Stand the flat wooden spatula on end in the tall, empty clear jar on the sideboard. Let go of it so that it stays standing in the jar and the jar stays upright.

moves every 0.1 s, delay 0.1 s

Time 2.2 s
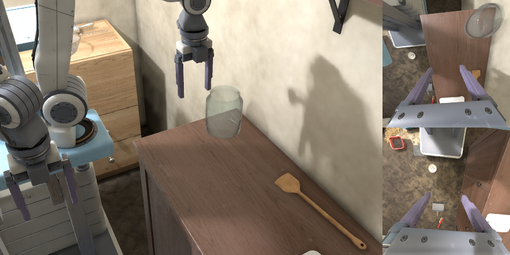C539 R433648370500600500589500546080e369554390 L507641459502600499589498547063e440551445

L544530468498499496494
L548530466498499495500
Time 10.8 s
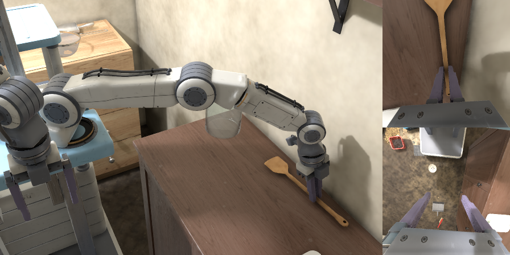C539 R433648370500600500589500546080e370554390 L588702425525597499582479554010e504611432

L462464489512489493500
L457458496511487488500
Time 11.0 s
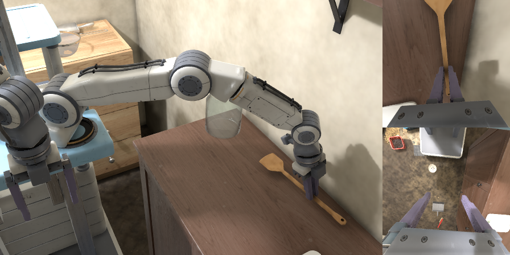C539 R433648370500600500589500546080e370554390 L583697423528596506578473557010e499599428

L456454503508487484500
L461452512504487482500
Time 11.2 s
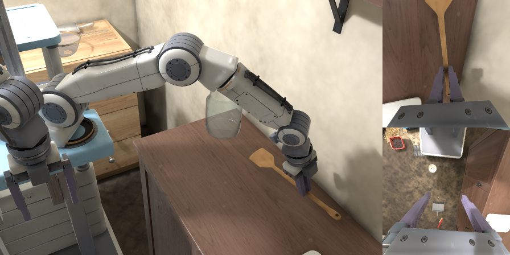C539 R433648370500600500589500546080e370554390 L576689423535593515571463560010e492587426

L468452520501488481500
L476452526498488481500
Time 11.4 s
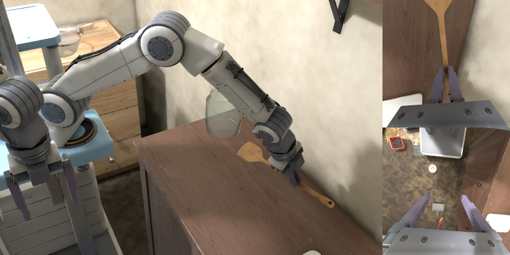C539 R433648370500600500589500546080e370554390 L569681425544588520561455565010e484577426

L481453531496488481500
L484454534495487481500
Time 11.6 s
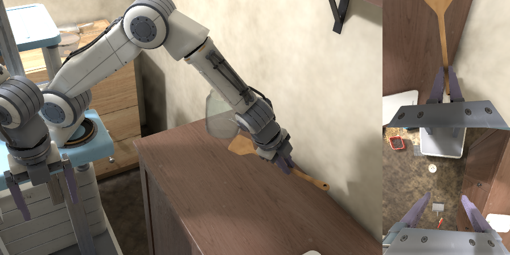C539 R433648370500600500589500546080e370554390 L565672430553582522551449569010e477569429

L486455537494486481500
L487457539494485481500
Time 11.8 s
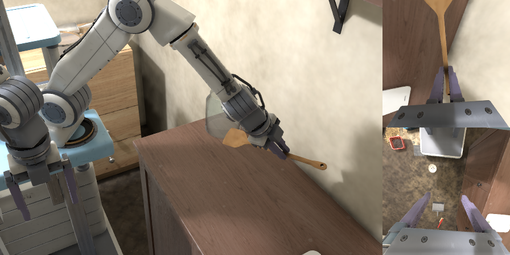C539 R433648370500600500589500546080e370554390 L563664436560577524540446574010e471564432

L487458539495485482500
L487461538496485482500
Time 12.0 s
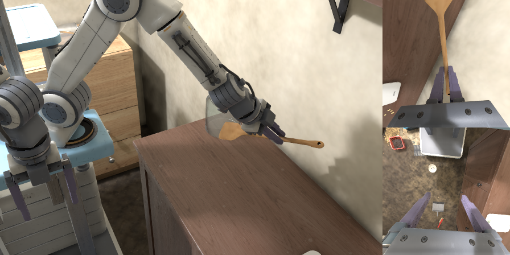C539 R433648370500600500589500546080e370554390 L560657442566571526527445579010e465560435

L486462538497484482500
L486464536498484482500
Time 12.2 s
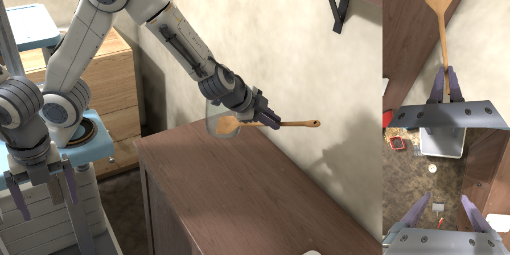C539 R433648370500600500589500546080e370554390 L558650449570564531514445582010e460558437

L486465535499483482500
L486467533500483482500
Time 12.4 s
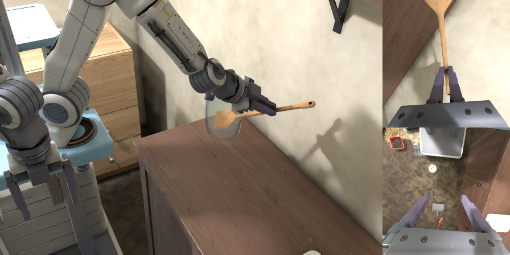C539 R433648370500600500589500546080e370554390 L556646454573559535504445584010e458557437

L485468533501484482500
L485469533502484482500
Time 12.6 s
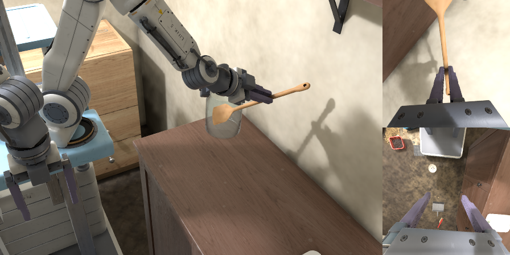C539 R433648370500600500589500546080e370554390 L553638461575549544486447583010e453555438

L484470533502483482500
L484472533502482483500
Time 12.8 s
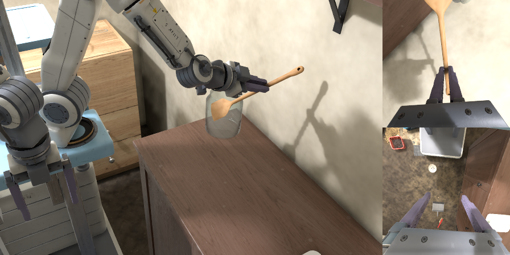C539 R433648370500600500589500546080e370554390 L551633467576540552473448581010e452554439

L484473533502482483500
L485475535502482483500
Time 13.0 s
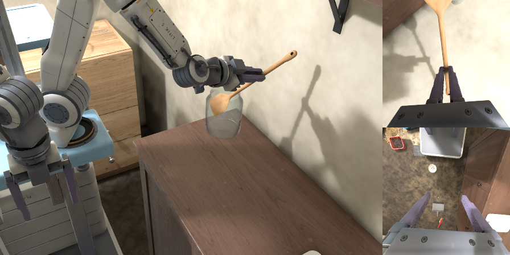C539 R433648370500600500589500546080e370554390 L548628472573532560459451577010e451554439

L485477535501482484500
L486480536501482484500
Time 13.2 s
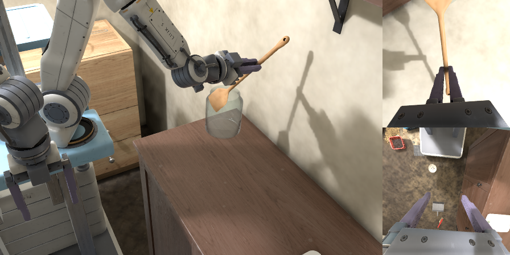C539 R433648370500600500589500546080e369554390 L546624479569524568446455571010e452554439

L487482537501482484500
L487486538501481485500
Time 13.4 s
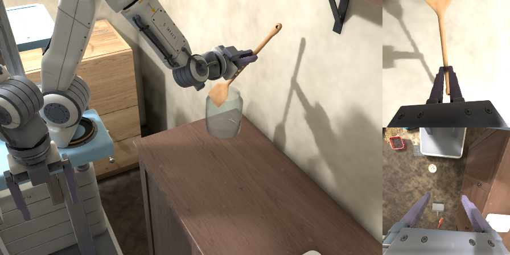C539 R433648370500600500589500546080e369554390 L543620485564518575435461565010e454555440

L487489538500481485500
L487492538500481485500
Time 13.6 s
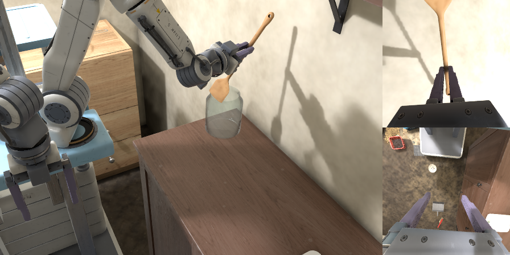C539 R433648370500600500589500546080e369554390 L541618491556512582425467557010e457556441

L487495538500481485500
L487498538500481485500
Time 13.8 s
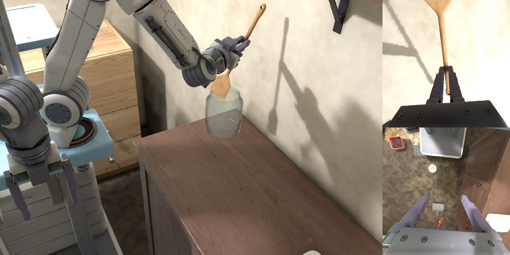C539 R433648370500600500589500546080e369554390 L539617498548508588416474548010e460558442

L487500537500482486500
L488502533500484487500
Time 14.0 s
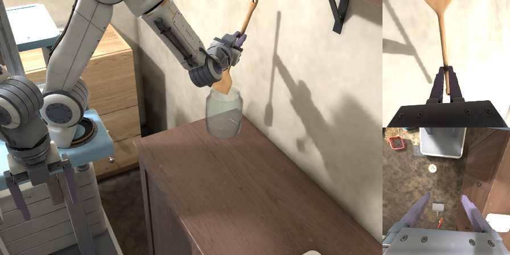C539 R433648370500600500589500546080e369554390 L537616505538504592409482538010e464560444

L489504528500486489500
L492504521500490491500
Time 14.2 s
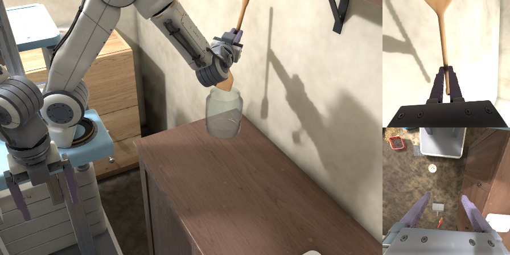C539 R433648370500600500589500546080e369554390 L535617511529502596405490529010e468562446

L494504515500493494500
L496502508500496496500
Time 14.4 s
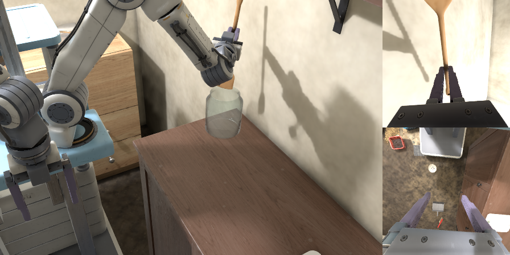C539 R433648370500600500589500546080e369554390 L534618514523500597403495523010e470563447

hold
hold
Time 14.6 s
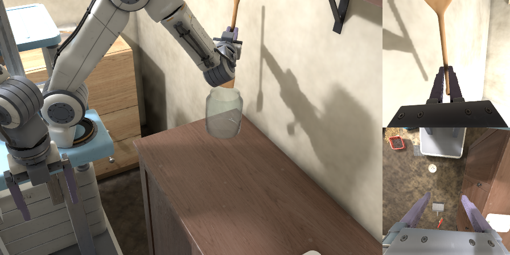C539 R433648370500600500589500546080e369554390 L533618515521500598402497521010e470564447

hold
hold
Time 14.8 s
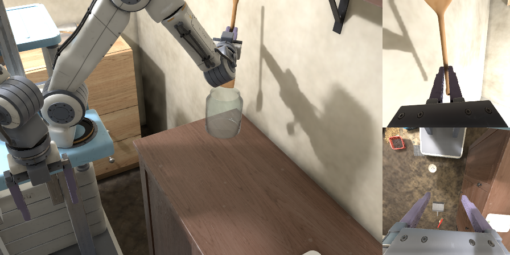C539 R433648370500600500589500546080e369554390 L533618516521500598402497521010e470564447

L500505501
L501511501
L501519502
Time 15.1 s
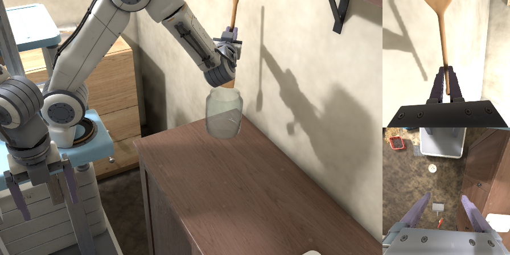C539 R433648370500600500589500546080e369554390 L533619516521500598402497521010e472564447

L501525502
L501533503499500501500
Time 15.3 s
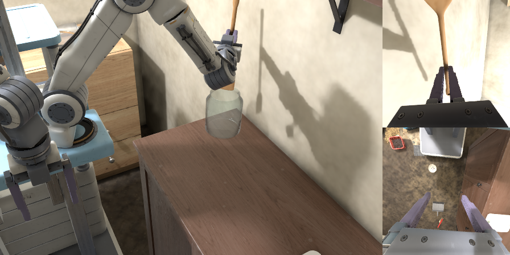C539 R433648370500600500589500546080e369554390 L533622516521500598402497521010e474566448

L502539503
L502544504
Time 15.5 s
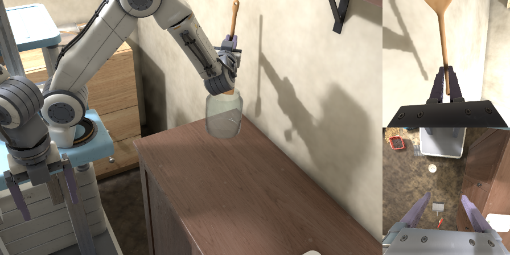C539 R433648370500600500589500546080e369554390 L533628516521500598402497521010e478570449

L502546504500500500500
L501546504
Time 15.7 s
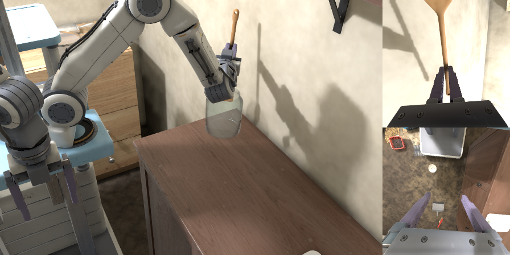C539 R433648370500600500589500546080e369554390 L534636517521501598402496521010e483575450

L501545503
L501541503
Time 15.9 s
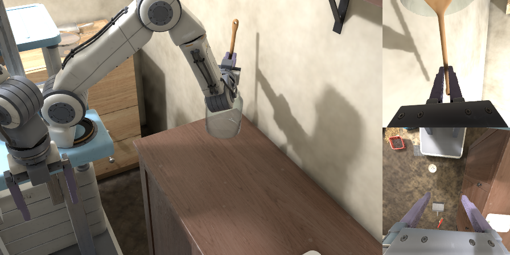C539 R433648370500600500589500546080e369554390 L534644518521500598402496521010e488580451

L501536503
L501530503
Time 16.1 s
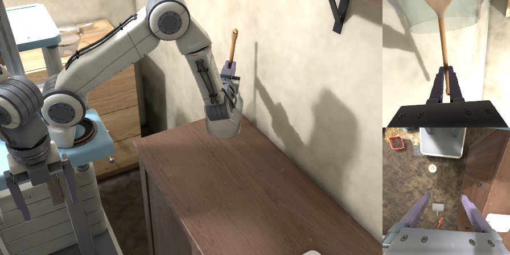C539 R433648370500600500589500546080e369554390 L534651518521500598402496521010e492585452

L500525502
L500518501
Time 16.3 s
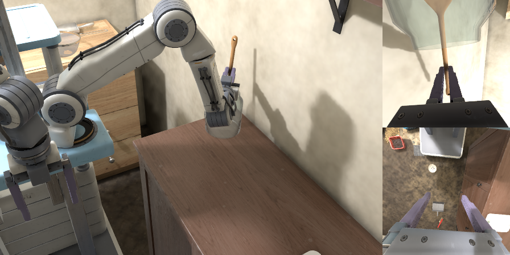C539 R433648370500600500589500546080e369554390 L534656519521500598402496521010e494589452

L500512501
hold
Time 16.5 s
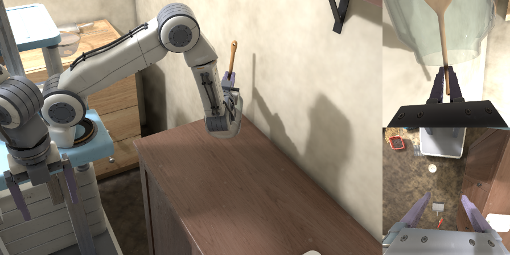C539 R433648370500600500589500546080e369554390 L534659519521501598402496521010e495591453

L500503500
L500502500
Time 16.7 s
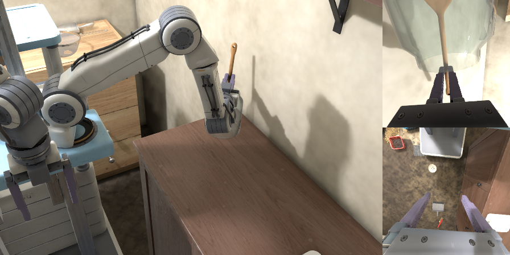C539 R433648370500600500589500546080e369554390 L534660519521500598402496521010e495591453

hold
hold
L500500500
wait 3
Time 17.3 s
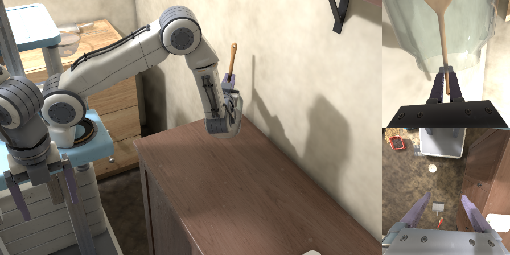C539 R433648370500600500589500546080e370554390 L534660519521500598402496521010e495591453

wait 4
L500500500500500500526
hold
hold
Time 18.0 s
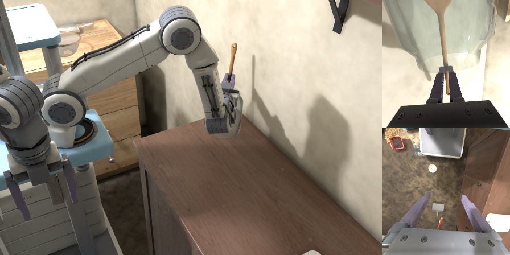C539 R433648370500600500589500546080e369554390 L534660519521500598402496521031e495591453

hold
L500500499500500500509
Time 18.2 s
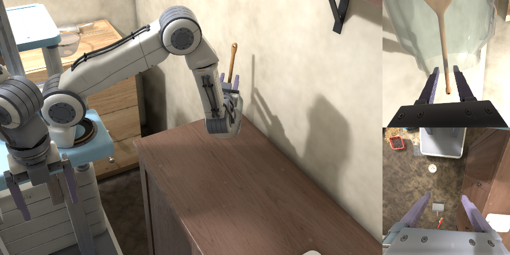C539 R433648370500600500589500546080e369554390 L534660519521500598402496521036e495591453

L499500493
L497500486500500500504
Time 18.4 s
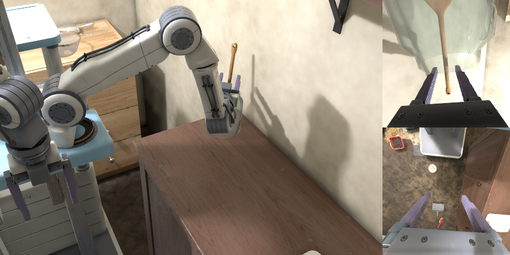C539 R433648370500600500589500546080e369554390 L534660519521500598402496521045e495591452

L495497477
L494493469500500500503
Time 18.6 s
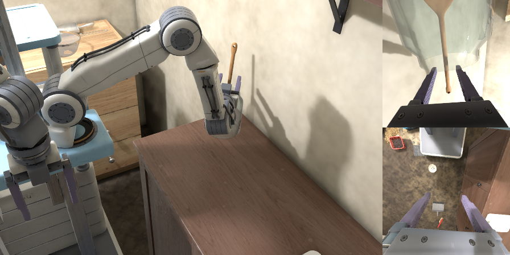C539 R433648370500600500589500546080e369554390 L534660517521500598402496521049e495591451

L493485463
L493479460500499500504
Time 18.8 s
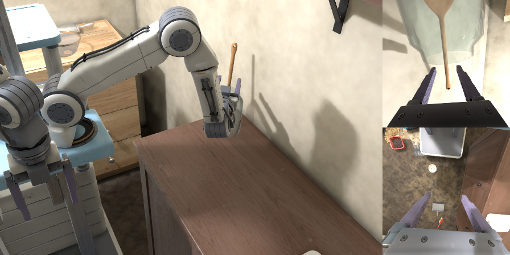C539 R433648370500600500589500546080e369554390 L533659511521500598402496521052e494589445

L493473464
L495472471500499500504
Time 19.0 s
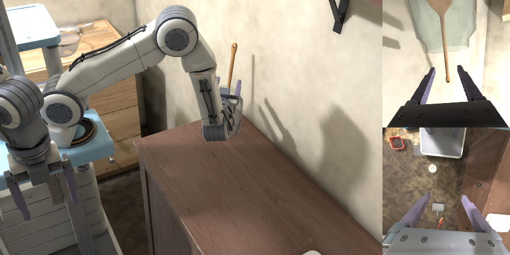C539 R433648370500600500589500546080e369554390 L532655504521500598402496521056e492585440

L496476481500500500500
L498482488
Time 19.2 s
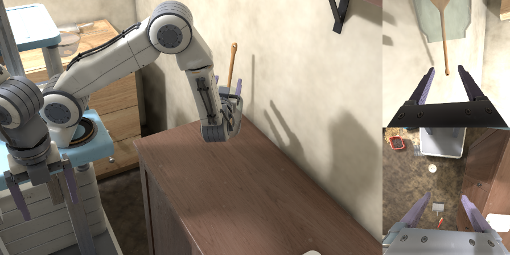C539 R433648370500600500589500546080e370554390 L531650499521500598402496521060e489581438

L499489494
hold
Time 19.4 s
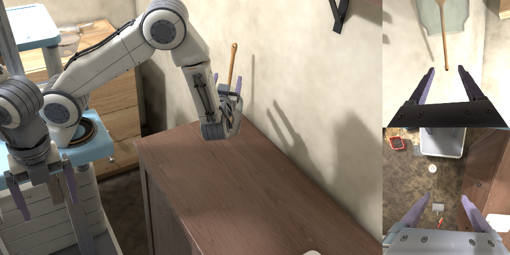C539 R433648370500600500589500546080e370554390 L530647497521501598402496521060e488579437

hold
hold
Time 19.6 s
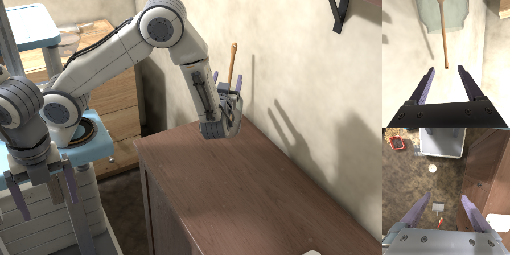C539 R433648370500600500589500546080e370554390 L530646497521500598402496521060e487579437

hold
L500500500
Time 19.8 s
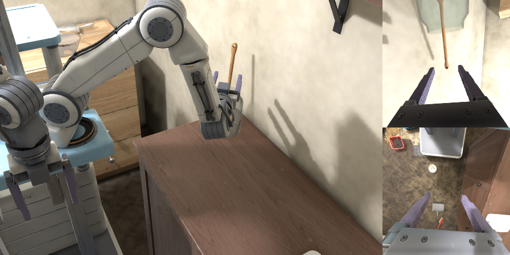C539 R433648370500600500589500546080e369554390 L530646497521500598402496521060e487579437

hold
hold
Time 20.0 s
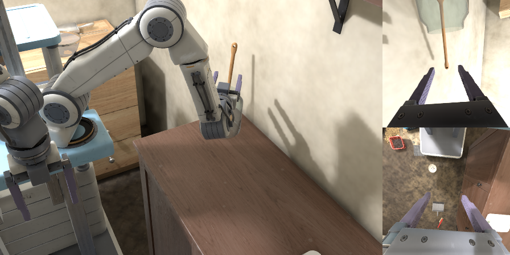C539 R433648370500600500589500546080e369554390 L530646497521500598402496521060e487579437

hold
hold
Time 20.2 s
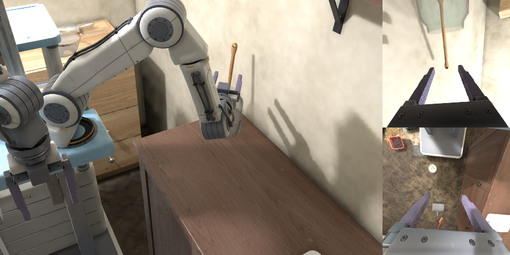C539 R433648370500600500589500546080e369554390 L530646497521500598402496521060e487579437

hold
